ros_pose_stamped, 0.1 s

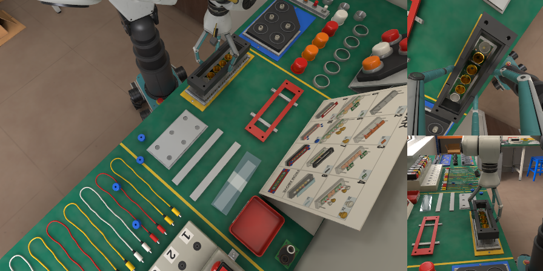R 317 155 852, 0 0 -100, -94 -35 0, 88, tips 0 -62 199, 38 24 199, -39 23 199. Base. Camera 756 -139 1483, -31 17 -93, 50 87 -1
pose: {position: {x: 0.3167, y: 0.1546, z: 0.8524}, orientation: {x: 0.822, y: -0.570, z: 0.000, w: 0.000}}
gripper: {position: 0.0884}
thumb: {thumb_x: 0.0000, thumb_y: -0.0618, thumb_z: 0.1989}
index: {index_x: 0.0377, index_y: 0.0241, index_z: 0.1995}
middle: {middle_x: -0.0387, middle_y: 0.0233, middle_z: 0.1993}
base: {forward: 0.0000, left: 0.0000, turn_left: 0.000}

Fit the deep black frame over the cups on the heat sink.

pose: {position: {x: 0.3165, y: 0.1546, z: 0.8346}, orientation: {x: 0.822, y: -0.570, z: 0.001, w: -0.001}}
gripper: {position: 0.0730}
thumb: {thumb_x: 0.0005, thumb_y: -0.0430, thumb_z: 0.1984}
index: {index_x: 0.0339, index_y: 0.0111, index_z: 0.1984}
middle: {middle_x: -0.0364, middle_y: 0.0119, middle_z: 0.1983}
base: {forward: 0.0001, left: 0.0002, turn_left: 0.000}
